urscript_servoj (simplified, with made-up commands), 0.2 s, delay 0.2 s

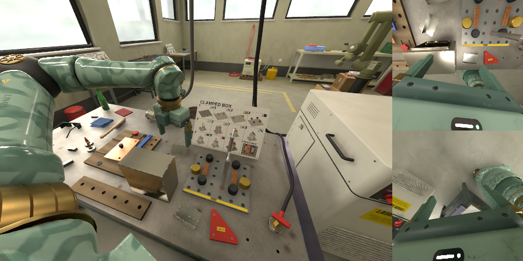R joints 49 120 -53 129 -101 84 -74, 267 -480 252, -1 0 -100, -91 42 1, 110. L joints 138 65 -121 120 -107 105 17, 410 311 307, 1 0 -100, 0 -100 0, 110. Torso joints 308. Base. Head 33 37. Camera 150 48 608, 67 44 -60, 55 -84 0
right: servoj([0.8525, 2.0917, -0.9176, 2.2569, -1.7612, 1.4647, -1.2995])
right: rq_move(0)
left: servoj([2.4046, 1.1282, -2.1192, 2.0895, -1.8679, 1.8268, 0.3020])
left: rq_move(0)
set_torso([0.308])
set_base([0.000, 0.000, 0.0000])
set_head([0.5802, 0.6455])

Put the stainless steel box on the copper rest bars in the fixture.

right: servoj([0.8529, 2.0925, -0.9176, 2.2579, -1.7614, 1.4646, -1.2989])
left: servoj([2.3975, 1.2356, -2.1014, 2.1383, -1.9474, 1.9059, 0.7734])
set_base([0.000, 0.000, -0.0002])
